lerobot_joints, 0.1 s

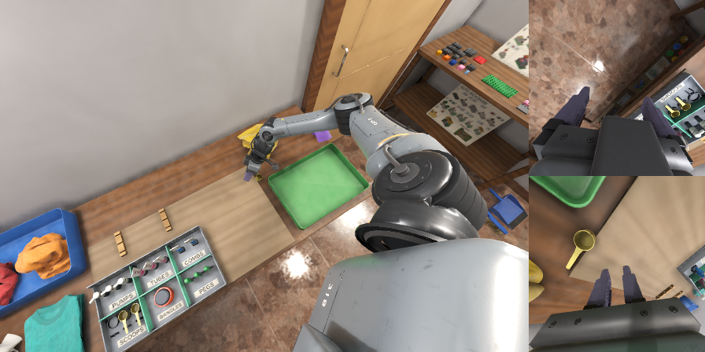R joints 33 58 -67 75 -41 3 74, 455 -369 79, 22 38 -90, -37 88 29, 24. L joints -17 9 12 118 43 -107 39, 300 400 179, 0 0 -100, 100 0 0, 94. Torso joints 619. Base. Camera 190 -54 931, 21 -38 -90, -87 -48 0
{"right_j1.pos": 33.4, "right_j2.pos": 58.1, "right_j3.pos": -67.0, "right_j4.pos": 75.5, "right_j5.pos": -41.1, "right_j6.pos": 3.3, "right_j7.pos": 73.6, "right_grip.pos": 25, "left_j1.pos": -17.0, "left_j2.pos": 8.7, "left_j3.pos": 11.7, "left_j4.pos": 117.9, "left_j5.pos": 43.4, "left_j6.pos": -106.9, "left_j7.pos": 39.0, "left_grip.pos": 100, "t1.pos": 619.4, "forward.pos": 0.0, "left.pos": 0.0, "turn_left.pos": 0.0}

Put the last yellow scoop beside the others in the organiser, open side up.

{"right_j1.pos": 33.9, "right_j2.pos": 56.3, "right_j3.pos": -63.9, "right_j4.pos": 69.4, "right_j5.pos": -46.1, "right_j6.pos": 3.6, "right_j7.pos": 88.9, "right_grip.pos": 25, "left_j1.pos": -17.0, "left_j2.pos": 8.7, "left_j3.pos": 11.8, "left_j4.pos": 117.9, "left_j5.pos": 43.4, "left_j6.pos": -106.9, "left_j7.pos": 39.0, "left_grip.pos": 100, "t1.pos": 619.5, "forward.pos": 0.1, "left.pos": 0.1, "turn_left.pos": 0.0}
